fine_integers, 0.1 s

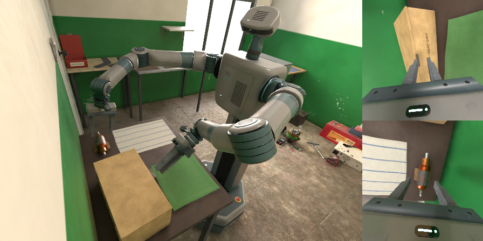R 750 -269 107, 14 -1 -99, 99 -7 14, 80. L 598 100 122, 82 2 -57, -57 -2 -82, 30. Base. Camera 850 526 739, -50 -65 -58, -83 55 10
75004,-26931,10727,22181,20743,1456,8001,59833,10004,12216,-16628,16198,-8431,3017,0,0,0

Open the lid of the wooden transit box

75007,-26920,10710,22184,20746,1456,8001,60350,10072,12225,-16626,16196,-8429,3017,0,12,2
